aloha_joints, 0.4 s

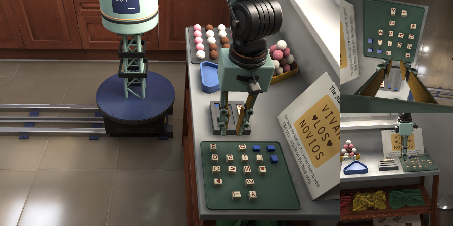R joints -23 63 70 0 48 23, 917 380 83, -2 0 -100, 0 -100 0, 32. Torso joints 231. Base. Camera 1583 189 751, -73 1 -68, 0 100 1
[-0.403, 1.101, 1.230, 0.006, 0.831, 0.402, 0.18, 0.231, 0.000, 0.000, 0.000]

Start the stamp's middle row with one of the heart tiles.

[-0.332, 1.243, 0.892, -0.004, 1.005, 0.340, 0.18, 0.231, 0.000, 0.000, 0.000]
